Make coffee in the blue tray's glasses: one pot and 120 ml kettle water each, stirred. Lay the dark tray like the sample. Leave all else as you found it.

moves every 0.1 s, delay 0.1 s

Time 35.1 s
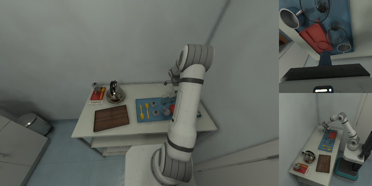C546 R585653388536589473526518595000e549540334

R448496520500483511500
R448496520501483511500
R447497520501483510500
R447496519501482510500
R447496519502482510500
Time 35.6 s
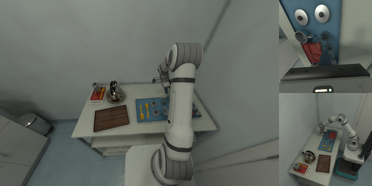C546 R557651399526595483493519598000e538538334

R448496520502482509500
R449496520503482509500
R448496520503482508500
R448495519503482508500
R448495519504482508500
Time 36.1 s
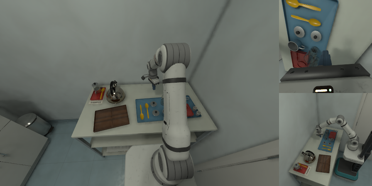C546 R530649409515599494459512590000e529539334

R448496520504482507500
R448495520505482507500
R447495520505481507500
R447495520506481506500
R447495520506481505500
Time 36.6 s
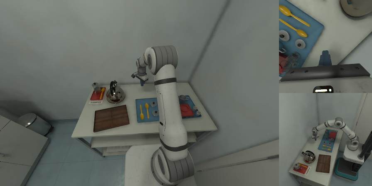C546 R503647420503600505431499572000e520542336

R447495520507482505500
R448495519507482505500
R448494519507482504500
R448494520508482504500
R448495520508482504500
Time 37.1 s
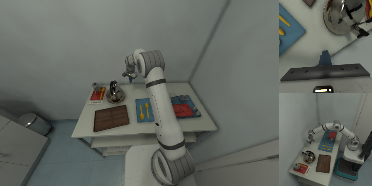C546 R476644430492598516412486545000e510547339

R448495520508482504500
R448495519509481503500
R448494519509482503500
R453494517508484503500
R459495515507486503500
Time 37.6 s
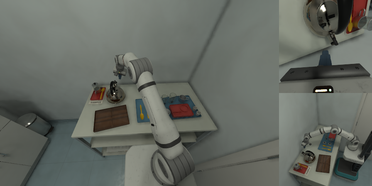C546 R449641440480595526403477511000e499557343

R471497511505490503500
R482497506503493502500
R492499503
R498499501
hold
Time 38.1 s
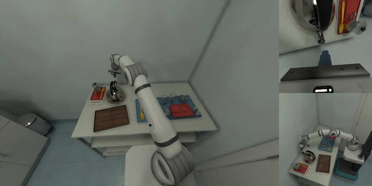C546 R438640444474592528403474496000e494565346

hold
hold
hold
R500506500
R500512501
R499518501
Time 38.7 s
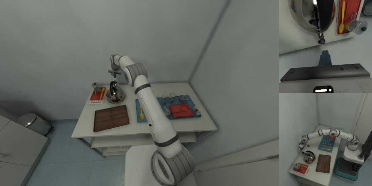C546 R438642444474592528404474497000e494565347

R500519501500499500500
R500516500
R500510499
R500504495
R500500489
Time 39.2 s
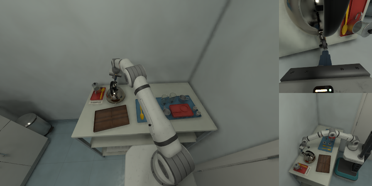C546 R438650444474592528404474496000e493568348

R501496486
R501495484
R501496485
R501497485
R500499486
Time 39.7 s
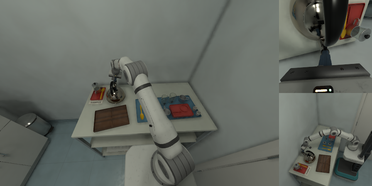C546 R438648438474592528404474496000e494561344

R500501488
R500502492
R501503495
R500503496
hold
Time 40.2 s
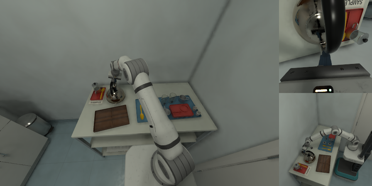C546 R438648433474592528404474496000e494557341

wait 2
R500502499
hold
R500501500
R500494502
R500484505500500500500
R503472509503501500500
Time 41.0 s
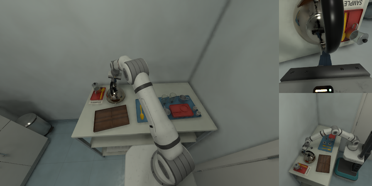C546 R438647433474592528404474496000e495557341

R509466509506502499500
R516470506512504499500
R521480501516505499500
R522487495519503501500
R519489491519501504540
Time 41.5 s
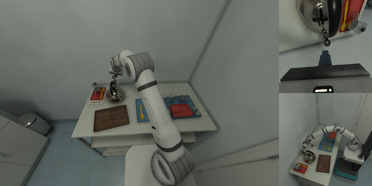C546 R445634436477586546403476496000e498548334

R515492486517501509540
R512495483514502513540
R511498483513502515540
R511499483512501516535
R511501483511500516500
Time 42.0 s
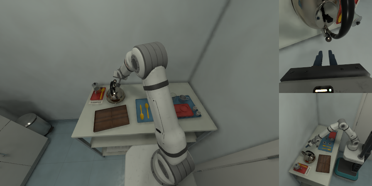C546 R452631429464564568409459490025e506535323

R509504481510497516500
R505505480509495516500
R501506479508494517500
R499507480505493518500
R497507480503492519500
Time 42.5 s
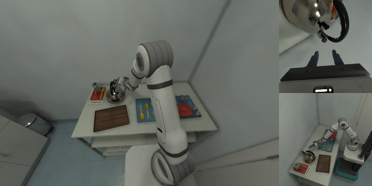C546 R455633418444539573426437476046e510534323

R497507481501492519500
R497506482501492518500
R497505484500492518500
R497504485499492518500
R496503487498492518500
